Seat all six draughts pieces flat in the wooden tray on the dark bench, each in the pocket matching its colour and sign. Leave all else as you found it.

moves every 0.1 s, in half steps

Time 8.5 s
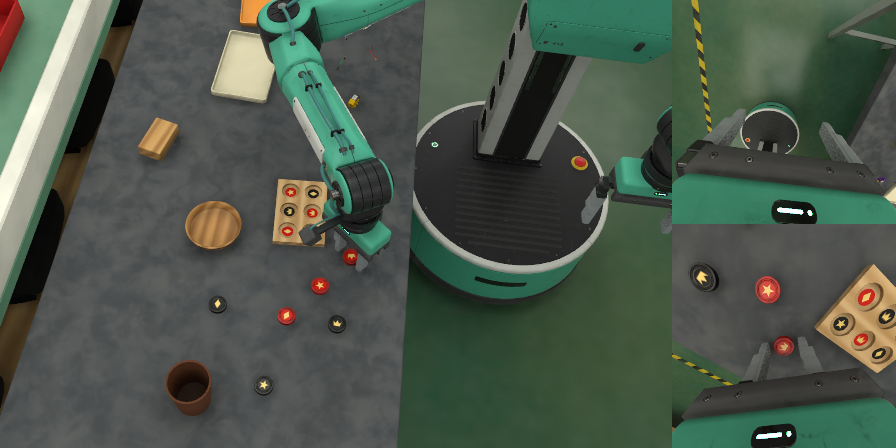C559 R524780401500600500431500573041e496734489 L624729393500600499401500510110e706714418

hold
hold
R503496503
R503496503499500501496
hold
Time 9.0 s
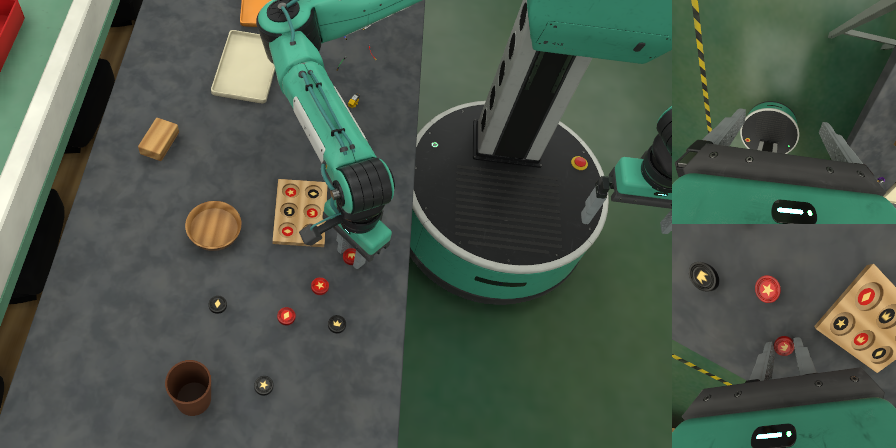C559 R524780401500600500431500573029e496734489 L624729393500600499401500510110e706714418

R501498501500500500500
hold
R501496501500500500492
R501484504
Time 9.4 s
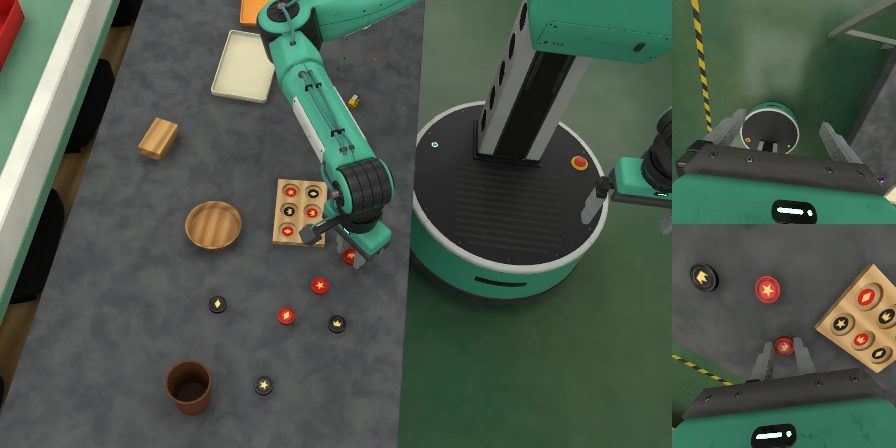C559 R524780401500600500431500573029e496734489 L624729393500600499401500510110e706714418

R498470507
R487460521
R471458539
R455466557
